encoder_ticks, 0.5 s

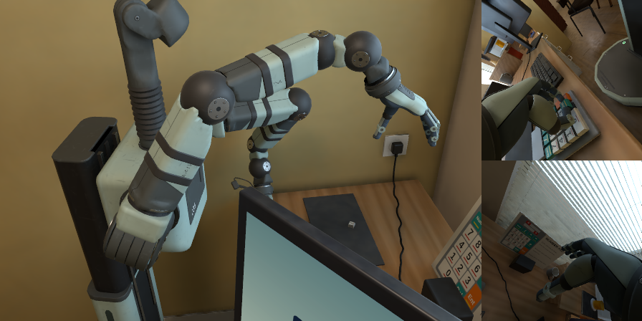R joints 155 -15 33 60 39 -53 -4, 562 15 564, 0 0 -100, 100 0 0, 81, tips 13 -10 103, 18 89 104, 3 90 105, -11 90 102. L joints 92 27 -33 119 -68 3 -124, 237 289 33, 1 0 -100, -28 96 0, 7, tips 14 -25 91, 16 -51 92, 5 -38 52, -9 -36 47. Torso joints 739. Base. Camera 402 -822 1065, -16 81 -56, 99 16 -6
3815,1881,2422,2729,2493,1443,1998,81,13,-10,103,18,89,104,3,90,105,-11,90,102,3096,2357,1667,3396,1274,2084,633,7,14,-25,91,16,-51,92,5,-38,52,-9,-36,47,739,0,0,2048

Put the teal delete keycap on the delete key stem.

3814,1880,2422,2728,2493,1443,1998,81,13,-10,103,18,89,104,3,90,105,-11,90,102,3082,2361,1681,3381,1277,2089,640,6,15,-25,90,15,-52,92,5,-38,53,-9,-35,47,738,0,0,2048
